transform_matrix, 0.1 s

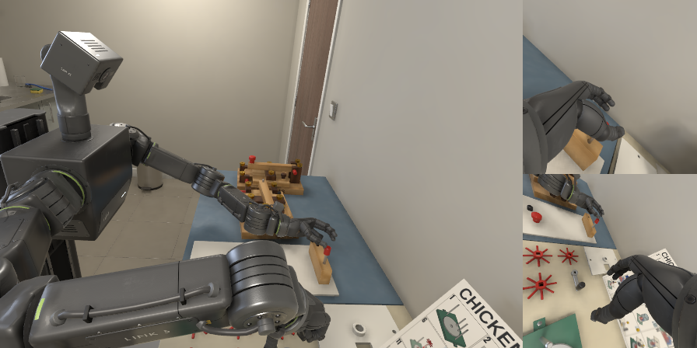R 540 -421 1072, 0 0 -100, 76 65 0, 66, tips 13 0 104, 20 78 105, 5 78 105, -8 33 56, -17 32 50. L 708 -73 998, 70 -69 -18, -70 -71 0, 38, tips 13 -14 105, 20 -65 105, 5 -65 106, -8 -34 55, -18 -33 50. Base. Camera 443 -716 1469, 9 91 -41, 99 -6 10
right matrix: -0.646 0.764 -0.001 0.540 0.764 0.646 0.004 -0.421 0.004 0.002 -1.000 1.072; gripper: 0.066; thumb: 0.013 0.000 0.104; index: 0.020 0.078 0.105; middle: 0.005 0.078 0.105; ring: -0.008 0.033 0.056; little: -0.017 0.032 0.050
left matrix: 0.128 -0.699 0.703 0.708 -0.130 -0.715 -0.687 -0.073 0.983 -0.004 -0.182 0.998; gripper: 0.038; thumb: 0.013 -0.014 0.105; index: 0.020 -0.065 0.105; middle: 0.005 -0.065 0.106; ring: -0.008 -0.034 0.055; little: -0.018 -0.033 0.050
base: 0.000 0.000 0.000

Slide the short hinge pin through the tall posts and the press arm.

right matrix: -0.646 0.764 -0.001 0.540 0.764 0.646 0.005 -0.421 0.004 0.002 -1.000 1.072; thumb: 0.013 -0.001 0.105; index: 0.020 0.078 0.106; middle: 0.005 0.079 0.105; little: -0.017 0.032 0.051
left matrix: 0.127 -0.692 0.711 0.708 -0.119 -0.722 -0.682 -0.072 0.985 0.002 -0.174 0.990
